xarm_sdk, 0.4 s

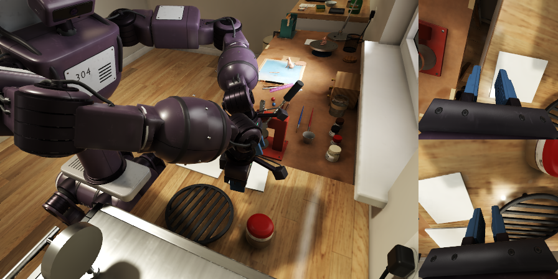R 724 -90 60, -1 0 -100, 11 -99 0, 16. L 724 70 51, 36 5 -93, 12 -99 0, 28. Camera 859 -494 585, -35 67 -66, 90 43 -5
right.set_servo_cartesian([723.5, -90.1, 60.1, 180.0, 0.4, 6.5])
right.set_gripper_position(140)
left.set_servo_cartesian([724.1, 70.3, 51.4, -179.9, -21.2, 7.1])
left.set_gripper_position(252)

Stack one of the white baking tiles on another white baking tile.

right.set_servo_cartesian([729.7, -83.8, 41.3, 180.3, -0.2, 7.3])
left.set_servo_cartesian([722.6, 87.0, 51.3, -179.8, -16.0, 7.1])
left.set_gripper_position(253)
